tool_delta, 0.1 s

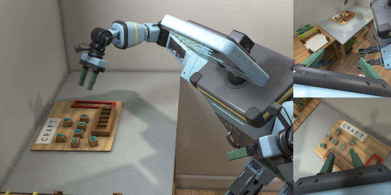R -280 798 1623, -36 86 -36, -70 0 71, 48. L 239 662 923, -52 62 58, 84 24 49, 110. Base. Camera 993, -2 47 88, 100 4 0

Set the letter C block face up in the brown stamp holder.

R485512528513497477500 L500500500 B500500500
